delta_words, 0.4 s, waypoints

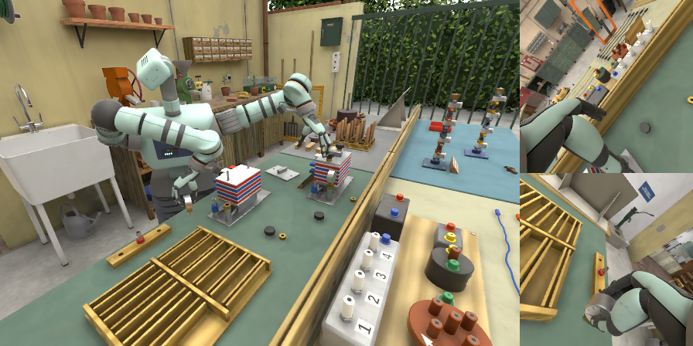R -248 424 670, 0 100 1, -92 1 -40, 17, tips 13 23 105, 20 53 106, 5 53 105. L 164 288 763, -9 99 11, -75 -14 65, 81, tips 13 10 103, 18 -89 104, 3 -90 105. Base. Camera 537, -1 44 90, 100 3 0

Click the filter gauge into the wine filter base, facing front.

R right 36 up 7 away 11 ccw 29 close 15t501513496i499493498m500494497 L right 0 B500500500
